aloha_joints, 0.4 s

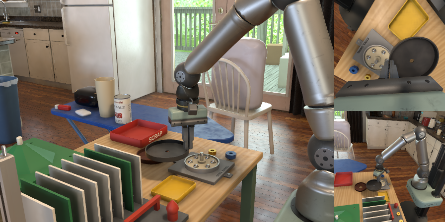R joints 10 15 6 120 -3 45 43, 453 -31 93, 0 0 -100, 70 71 0, 3. Torso joints 364. Base. Camera -58 817 533, 54 -78 -32, -83 -56 -2
[0.172, 0.257, 0.113, 2.097, -0.045, 0.793, 0.747, 0.03, 0.364, 0.000, 0.000, 0.000]

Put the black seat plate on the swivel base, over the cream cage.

[0.314, 0.154, 0.053, 2.239, -0.012, 0.748, 0.527, 0.00, 0.364, 0.000, 0.000, 0.000]
